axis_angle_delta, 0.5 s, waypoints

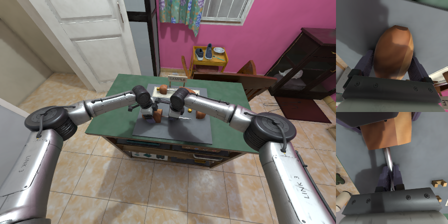R 578 30 40, 0 21 -98, 100 0 0, 11. L 583 140 31, 0 -24 -97, 100 0 0, 83. Camera 231 9 599, 56 7 -83, 12 -99 0

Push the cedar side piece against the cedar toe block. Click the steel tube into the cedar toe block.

right position: -0.1 1.2 0.0; rotation: -1.00 0.01 -0.02 0.4; gripper: 0.0
left position: 0.0 0.0 -0.4; rotation: 0.93 -0.34 -0.12 0.2; gripper: 4.3
